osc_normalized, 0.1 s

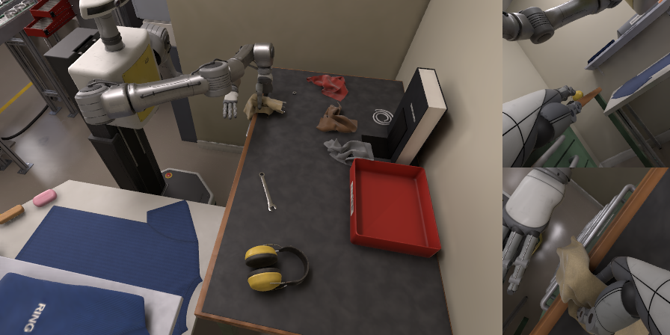R 544 180 962, 6 -82 -57, 9 57 -82, 0, tips 19 50 131, 25 61 135, 7 60 134, -11 61 132. L 386 189 841, 15 -62 -77, -18 74 -64, 39, tips 31 -105 101, 29 -155 105, 5 -166 110, -19 -157 105. Base. Camera 727 -835 1820, -14 61 -78, 98 21 -1

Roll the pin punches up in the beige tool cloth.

[0.000, 0.000, 0.000, 0.000, 0.000, 0.000, 1.00, 0.000, 0.000, 0.000, 0.000, 0.000, 0.000, 0.000, 0.000, 0.000, 0.000, 0.000, 0.000, 0.000, 0.000, 0.000, 0.000, 0.000, 0.000, 0.24, 0.000, 0.000, 0.000, 0.000, 0.000, 0.000, 0.000, 0.000, 0.000, 0.000, 0.000, 0.000, 0.000, 0.000, 0.000]
